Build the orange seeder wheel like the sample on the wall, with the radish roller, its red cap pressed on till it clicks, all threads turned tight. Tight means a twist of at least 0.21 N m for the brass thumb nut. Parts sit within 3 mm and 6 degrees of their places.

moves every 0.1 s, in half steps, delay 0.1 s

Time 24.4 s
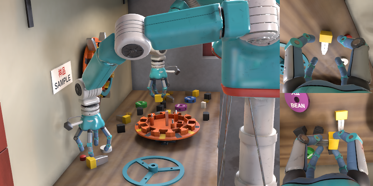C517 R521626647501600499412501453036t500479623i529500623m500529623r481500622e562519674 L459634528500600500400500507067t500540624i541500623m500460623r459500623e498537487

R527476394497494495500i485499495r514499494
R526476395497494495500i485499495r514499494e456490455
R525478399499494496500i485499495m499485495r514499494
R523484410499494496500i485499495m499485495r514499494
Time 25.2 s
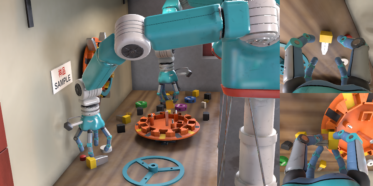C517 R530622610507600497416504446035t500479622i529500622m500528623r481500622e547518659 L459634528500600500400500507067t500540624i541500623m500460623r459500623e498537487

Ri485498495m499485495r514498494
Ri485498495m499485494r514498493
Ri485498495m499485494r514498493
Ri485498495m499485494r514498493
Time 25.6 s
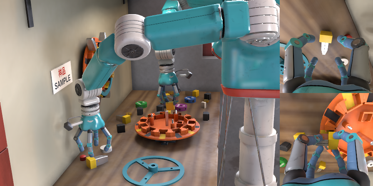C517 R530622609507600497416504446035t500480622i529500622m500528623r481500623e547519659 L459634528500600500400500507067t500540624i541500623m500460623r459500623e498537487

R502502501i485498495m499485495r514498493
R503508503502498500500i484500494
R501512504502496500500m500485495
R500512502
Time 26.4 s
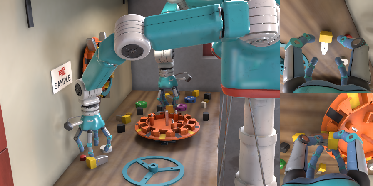C517 R529626610507600498417505445033t500481622i529500623m500528622r482500622e546522658 L459635528500600500400500507067t500540624i541500623m500460623r459500623e498537487

R512510497505500519500
R507508496502500510500
hold
hold
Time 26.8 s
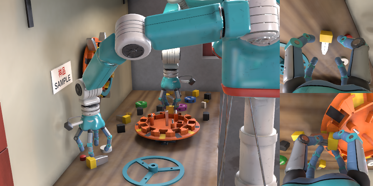C517 R530627610496600500416497445033t500481622i529500622m500527622r482500622e546522658 L459634528500600500400500507067t500540624i541500623m500460623r459500623e498537487

hold
R505514497500500502500
R505520497501500506500t500507497i488500497m500489497r510500495
R505520495t500502499i496500499m500496499r504500498
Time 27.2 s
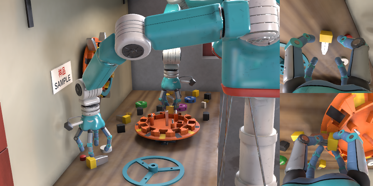C517 R530629611493600501416495445033t500481622i529500622m500527622r482500622e546523658 L459634528500600500400500507067t500540624i541500623m500460623r459500623e498537487

Rt500499500i501500500m500501500r499500500
Rt500498500i502500500m500502500r498500500
Rt500496500i503500500m500503500r496500500
R503504497t500496500i504500500m500503500r495500500
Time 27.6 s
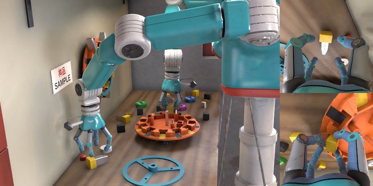C517 R530630610493600501417495445038t500479622i531500622m500530622r480500622e546524658 L459634528500600500400500507067t500540624i541500623m500460623r459500623e498537487

R504500499t500484501i513500501m500512501r482500501
R504484499t500482501i511500501m500513501r480500501
R501468504t500492501i503500501m500505501r490500501
R496464526500500498500t500494500i505500500m500506500r493500500
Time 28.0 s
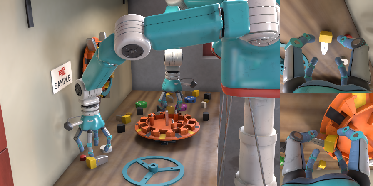C517 R530629610493600501417495445065t500463623i541500623m500541623r464500623e546524658 L459634528500600500400500507067t500540624i541500623m500460623r459500623e498537487

R491470554501498496500i502500500m500502500
R485488580501498494500i501500500m500500499
R481508591499498494500i498500500m500498500e542502545
R484524584499498494500e537524540
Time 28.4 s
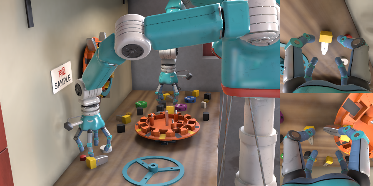C517 R527625626497600500417498444069t500459623i542500623m500542623r460500623e554518666 L459635528500600500400500507067t500540624i541500623m500460623r459500623e498537487

R488534569499498496500
R494536541500498498500
R499532515
R502518501
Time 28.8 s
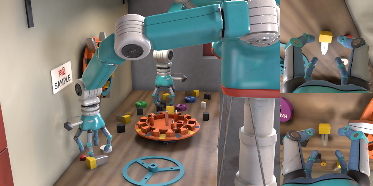C517 R525633635500600499418500443068t500459623i541500623m500541623r460500623e556524670 L459634528500600500400500507067t500540624i541500623m500460623r459500623e498537487

hold
hold
hold
R501514504
R501532506502502500500t500504500i496500500m500496500r504500500
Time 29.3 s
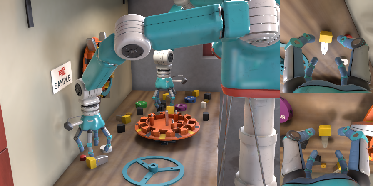C517 R525634636500600500418499443068t500459623i541500623m500541623r460500623e556525669 L459634528500600500400500507067t500540624i541500623m500460623r459500623e498537487

R503538503t500505500i495500500m500495500r505500500
R502534500t500505500i495500500m500495500r505500500
R502520500t500505500i495500500m500495500r505500500
Rt500505500i495500500m500495500r505500500
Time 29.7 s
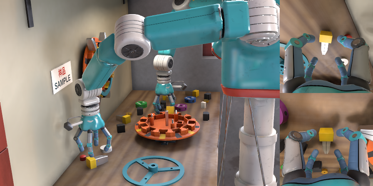C517 R525642636500600501417500444060t500464623i537500623m500537623r463500623e555530668 L459635528500600500400500507067t500540624i541500623m500460623r459500623e498537487

Rt500505500i495500500m500495500r505500500
Rt500505500i495500500m500495500r505500500
Rt500505500i495500500m500495500r505500500
Rt500499500i499500500m500495500r505500500
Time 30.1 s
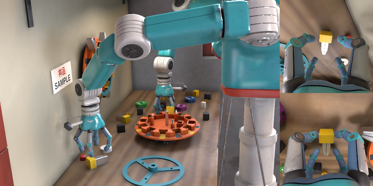C517 R525643636500600501417500444048t500469623i532500623m500531623r469500623e555531668 L459634528500600500400500507067t500540624i541500623m500460623r459500623e498537487

Rt500499500m500495500r505500500
Rm500495500r505500500
Rm500495500r505500500
Rm500495500r505500500
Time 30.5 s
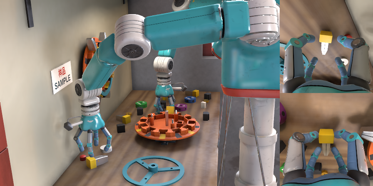C517 R525643636500600501417500444043t500469623i531500623m500526623r475500623e555531668 L459634528500600500400500507067t500540624i541500623m500460623r459500623e498537487

Rm500495500r505500500
Rm500495500r501500500
Rt500505498i493500498m500494497r506500497
Rt500509497i487500496m500488494r512500494
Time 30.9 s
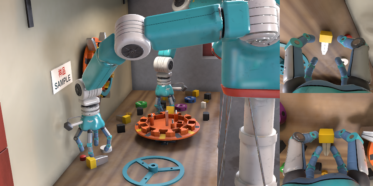C517 R525642636500600501417500444039t500469623i531500623m500522624r478500624e555531668 L459634528500600500400500507067t500540624i541500623m500460623r459500623e498537487

Rt500513496i482500494m500484492r518500492
hold
R502488500i485500495r516500493
R502470500
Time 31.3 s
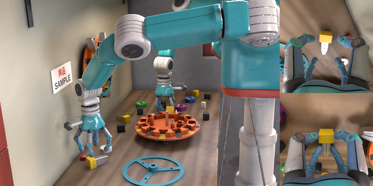C517 R525642636500600501417500444035t500472623i529500623m500520623r480500623e555531668 L459635528500600500400500507067t500540624i541500623m500460623r459500623e498537487

R496446491498504500500e502458501
R486424477499512502500
R472424455497522503500
R458442432495532503500
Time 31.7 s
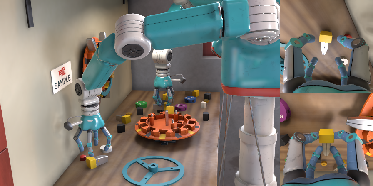C517 R523630633499600500414499449035t500472623i529500623m500520623r480500623e555523669 L459634528500600500400500507067t500540624i541500623m500460623r459500623e498537487

R448460416491540504500
R443474409491542506500e457504453
R445480411491542506500e456506447
R448482414491540504500e460506448
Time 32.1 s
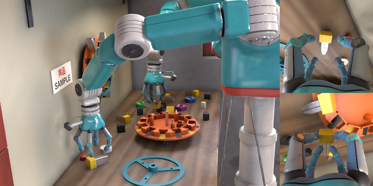C517 R512623615494600494403493476035t500472623i529500623m500520623r480500623e549521662 L459635528500600500400500507067t500540624i541500623m500460623r459500623e498537487

R459492434492532502500
R478510460494518501500
R492518483497508503500
R499510496
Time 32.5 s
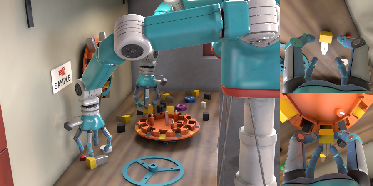C517 R504623603492599491400491496035t500472623i529500623m500520623r480500623e542524653 L459634528500600500400500507067t500540624i541500623m500460623r459500623e498537487

hold
hold
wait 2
R504500499498500499500
R505502497497498497500
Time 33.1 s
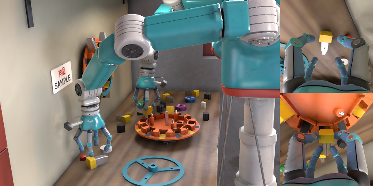C517 R504624602491599490401490497035t500472623i529500623m500520623r480500623e542525652 L459635528500600500400500507067t500540624i541500623m500460623r459500623e498537487

R503506497498498499500
R504508499
R505506503
R505502505502500500500i484501494m499485493r515501493
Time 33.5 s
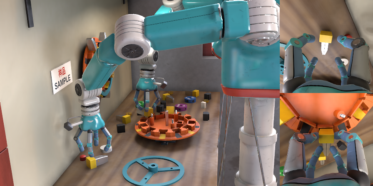C517 R504626602492599489400492496035t500472623i529500623m500520623r480500623e542527653 L459635528500600500400500507067t500540624i541500623m500460623r459500623e498537487

R500506500510500491500i484501494m499485493r515501493
R494512493517500485500i484501494m499485493r515501493
R497510495514500488500i485501494m499485493r515501493
Ri485501494m498485493r515501493
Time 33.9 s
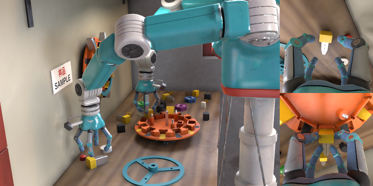C517 R504628602498600495400498496035t500472623i528500622m500520622r480500623e540529648 L459634528500600500400500507067t500540624i541500623m500460623r459500623e498537487

R502496500i485501494m498485493r515501493
Ri485501495m498485493r515501493
Ri485501495m498485493r515501493
Ri485501495m498485493r515501493
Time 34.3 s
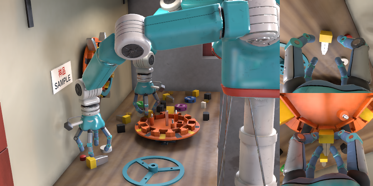C517 R504629602500600497400500496035t500472623i528500622m500520622r480500623e539529647 L459634528500600500400500507067t500540624i541500623m500460623r459500623e498537487

R502502500i485501495m498485493r515501493
R501510498503500497500t500511496i485501495m498485493r515501493
R501512498t500506498i492501498m499492497r508501497
R500506500t500500501i499500500m500499500r501500500
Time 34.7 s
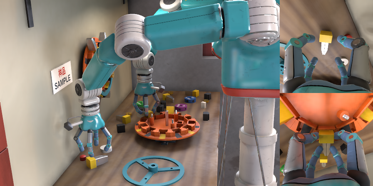C517 R504630601501600499400501496035t500472623i529500622m500520622r480500623e538531645 L459634528500600500400500507067t500540624i541500623m500460623r459500623e498537487

Rt500498500i501500500m500501500r499500500
Rt500498500i502500500m500503500r497500500
R502500500t500497500i503500500m500504500r496500500
Rt500492500i508500500m500513500r487500500
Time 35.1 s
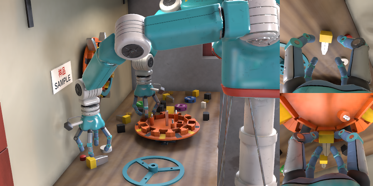C517 R504631602501600499400501496039t500469623i531500623m500522623r478500623e538531645 L459634528500600500400500507067t500540624i541500623m500460623r459500623e498537487

R502488500t500490500i510500500m500515500r485500500
R502472500m500511500r489500500
R515458502500494500500t500497500m500506500r494500500
R538450511500480500500t500502500i499500500m500503500e514450525
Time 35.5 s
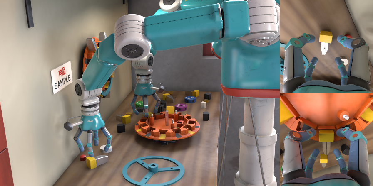C517 R504629602501600499400501496062t500460623i539500623m500535623r464500623e538530646 L459635528500600500400500507067t500540624i541500623m500460623r459500623e498537487

R564452519500466500500
R586462524500454502500
R593472525500450502500
R589480525500452500500
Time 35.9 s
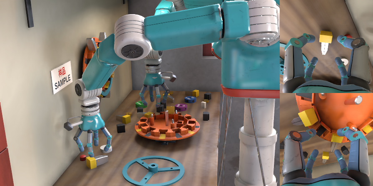C517 R519619606500600499405500468063t500462623i539500623m500538623r462500623e545517656 L459634528500600500400500507067t500540624i541500623m500460623r459500623e498537487

R569496520502464500500
R538514511502480500500
R515520502e496510499
R504510499500498500500e495506495
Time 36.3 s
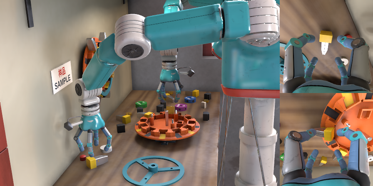C517 R530619610500600500415500448063t500462623i539500623m500538623r462500623e548517659 L459634528500600500400500507067t500540624i541500623m500460623r459500623e498537487

Re497500497
hold
R502498500
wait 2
R502498500
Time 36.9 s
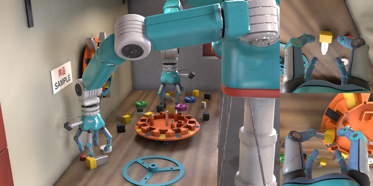C517 R530621610500600500415500447063t500462623i539500623m500538623r462500623e547517658 L459635528500600500400500507067t500540624i541500623m500460623r459500623e498537487

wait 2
R505504505488502503500
R506508509477502506500
R507512513467502510500
R508514515464502511500
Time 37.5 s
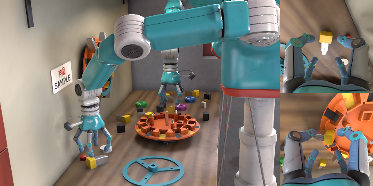C517 R531623610498600492415494448063t500462623i539500623m500538623r462500623e550519663 L459635528500600500400500507067t500540624i541500623m500460623r459500623e498537487

R507516513466502511500
R505516511469502510500
R502520501479500507500
R499522494
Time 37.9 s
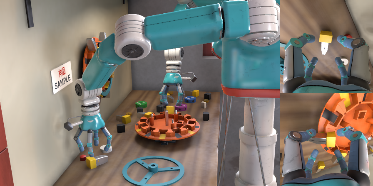C517 R532627613489593466415474454063t500462623i539500623m500538623r462500623e562525674 L459634528500600500400500507067t500540624i541500623m500460623r459500623e498537487

R498514492498500500500
hold
hold
Rt500504500i496500500m500496500r504500500
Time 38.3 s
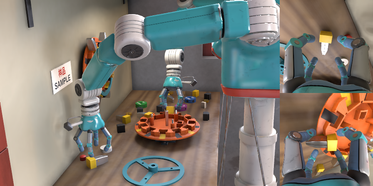C517 R531630612489593464416472454063t500462623i539500623m500538623r462500623e561527674 L459635528500600500400500507067t500540624i541500623m500460623r459500623e498537487

Rt500505500i495500500m500495500r505500500
Rt500505500i495500500m500495500r505500500
Rt500505500i495500500m500495500r505500500
Rt500505500i495500500m500495500r505500500
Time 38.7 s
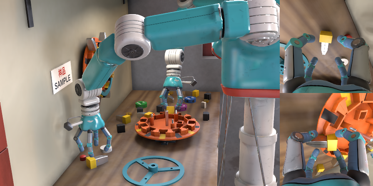C517 R531630612489593464416472454054t500467623i534500623m500534623r467500623e561527674 L459635528500600500400500507067t500540624i541500623m500460623r459500623e498537487

Rt500505500i495500500m500501500r505500500
Rt500505500i495500500m500501500r505500500
Rt500505500i495500500r505500500
Rt500505500i495500500r505500500
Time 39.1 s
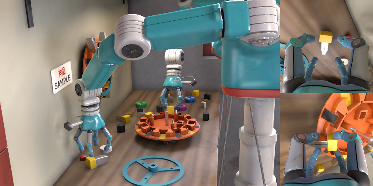C517 R531630612489593464416472454047t500473623i529500623m500534623r473500623e561527674 L459635528500600500400500507067t500540624i541500623m500460623r459500623e498537487

Rt500505500i501500500r505500500
Rt500505500i501500500r500500499
Rt500505500
Rt500505500r499500500
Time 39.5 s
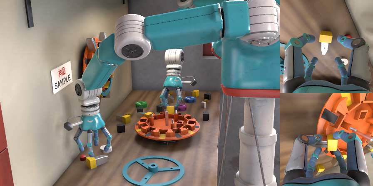C517 R531630612489593464416472454041t500479623i529500623m500534623r474500623e561527674 L459635528500600500400500507067t500540624i541500623m500460623r459500623e498537487

Rt500505500
Rt500503499i494500499m500494499r505500499
Rt500506496i488500496m500487497r513500495
Rt500510494i482500493m500481494r519500492
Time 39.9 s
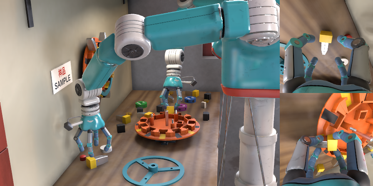C517 R531630612489593464416472454037t500482624i527500623m500533623r474500623e561527674 L459634528500600500400500507067t500540624i541500623m500460623r459500623e498537487

hold
Ri485500494r516500493
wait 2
R502484501
R502472500503500497500
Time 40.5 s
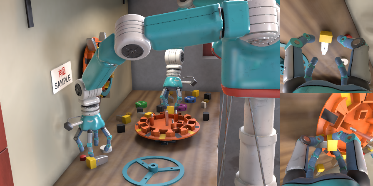C517 R531630612489593464416472454034t500483622i526500623m500531623r476500622e561527674 L459635528500600500400500507067t500540624i541500623m500460623r459500623e498537487

R499474496516498490500
R496482493526496481500
R492488492534496477500e438470439
R492490492534496477500
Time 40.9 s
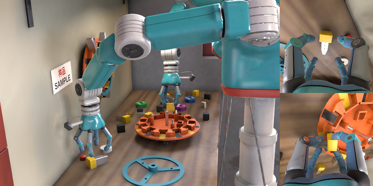C517 R531625611499597477414487450034t500483622i526500623m500531623r476500622e557522670 L459634528500600500400500507067t500540624i541500623m500460623r459500623e498537487

R496490493530496480500
R499492494523496484500
R499494496512498491500
Rm499484495
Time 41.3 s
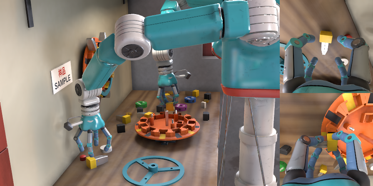C517 R530624610513599496416509447034t500483622i526500623m500531623r476500622e546519657 L459635528500600500400500507067t500540624i541500623m500460623r459500623e498537487

Rm499484495
Rm499484495
R502498500502500500500m499484495
R501502496503504497500m498484495
R502508493505510495500m498484495
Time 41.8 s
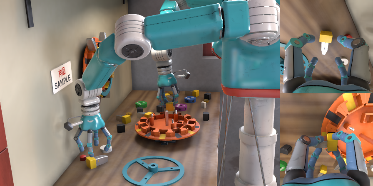C517 R530624610514599497416510447034t500483622i526500623m500531623r476500622e545519656 L459634528500600500400500507067t500540624i541500623m500460623r459500623e498537487

R502510493m498484495
R501510498501502498500m498484495
R498506500m498484495
R496504501500500502500m498484495r515501494
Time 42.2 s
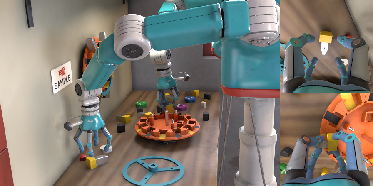C517 R530626609517599499414514451034t500483622i526500623m500531623r476500622e543521654 L459635528500600500400500507067t500540624i541500623m500460623r459500623e498537487

R502508500503500514500m498484495r515501494
R512512497505500521500m498484495r515501494e493490487
R510506498504500516500m498484495r515501494e493488487
R506500499501500506500m498484495r515501494
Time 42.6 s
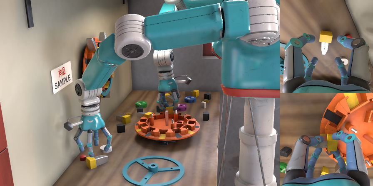C517 R530629609508600501413508452034t500483622i526500623m500531623r476500622e542521653 L459635528500600500400500507067t500540624i541500623m500460623r459500623e498537487

Rm498484495r515501494
Rm498484495r515501494
Rm498484495r515501494
Rm498484495r515501494
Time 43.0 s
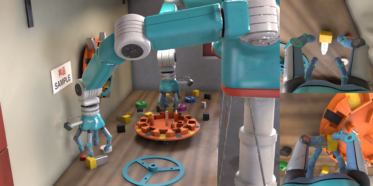C517 R530629609506600502413506452034t500483622i526500623m500531623r476500622e542520652 L459635528500600500400500507067t500540624i541500623m500460623r459500623e498537487

R504500499500500502500m497484495r515501494
R506508499501500504500m497484495r515501494 L502496500
R506510499501500504500t500504498i492500497m499492497r508500497
R504506499t500499500i499500500m500499500r501500500
Rt500499500i501500500m500501500r499500500
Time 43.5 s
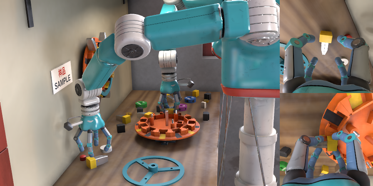C517 R530631609503600502412504452035t500483622i526500623m500531623r476500622e542522652 L459635528500600500400500507067t500540624i541500623m500460623r459500623e498537487

Rt500498500i503500500m500502500r498500500
Rt500497500i504500500m500504500r497500500
Rt500487500i508500500m500508500r492500500
R502488500t500483500i513500500m500515500r486500500
